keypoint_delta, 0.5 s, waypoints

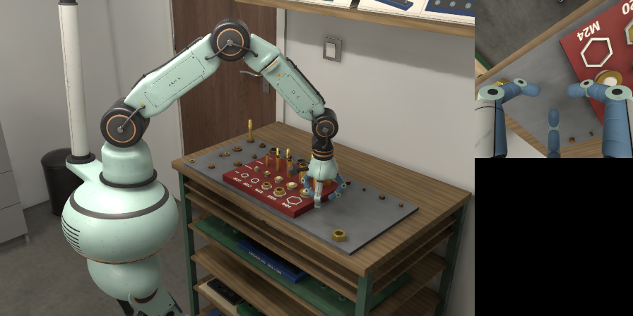R 230 788 1307, 1 100 1, 33 -1 95, 45, tips 0 -31 133, 26 15 132, -26 15 132. Base. Camera 1681, -1 44 90, 100 3 0

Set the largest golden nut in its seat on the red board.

R535514398527500499472501497t500500500i500499500m500500500 B500500500
